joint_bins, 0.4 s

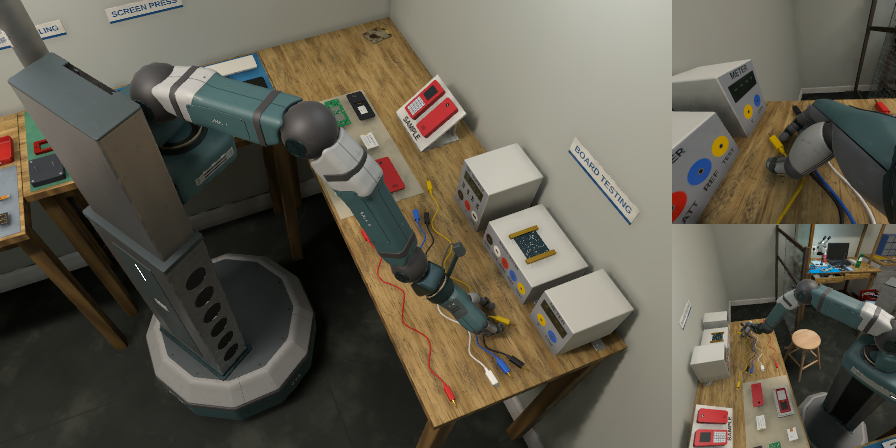R joints 81 75 75 -27 65, 212 -732 814, 62 -45 -64, -61 -79 -4, 19, tips 15 23 124, 15 70 125, 7 44 75. Torso joints 692. Base. Camera -382 -776 1908, 44 35 -83, 60 -80 -2

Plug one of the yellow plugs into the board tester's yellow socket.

123 128 129 127 127 50 128 128 128 128 128 128 128 128 128 128 128 128 128
